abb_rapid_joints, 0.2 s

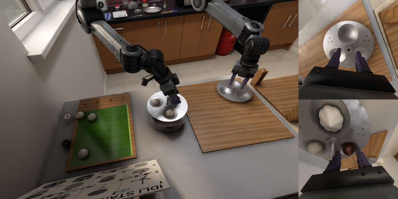R joints -1 6 -30 86 -45 -55 -5, 341 35 118, 9 44 -89, -98 19 0, 47. L joints -16 3 26 89 -37 -73 -35, 284 391 62, 0 0 -100, 72 70 0, 45. Torso joints 720. Base. Camera 755 -148 587, -67 10 -74, 20 98 -5
T_ROB_R: MoveAbsJ [-1.3,5.7,-29.5,86.4,-45.1,-54.9,-5.0], vmax, fine, tool0;
T_ROB_R: g_MoveTo 47.1;
T_ROB_L: MoveAbsJ [-16.0,3.4,26.0,89.2,-36.5,-73.0,-35.0], vmax, fine, tool0;
T_ROB_L: g_MoveTo 45.2;
Set_torso [719.6];
Set_base [0.0,0.0,0.0];

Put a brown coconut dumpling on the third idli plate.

T_ROB_R: MoveAbsJ [-1.6,5.4,-28.8,87.6,-46.5,-55.9,-4.1], vmax, fine, tool0;
Set_base [0.1,0.0,0.0];
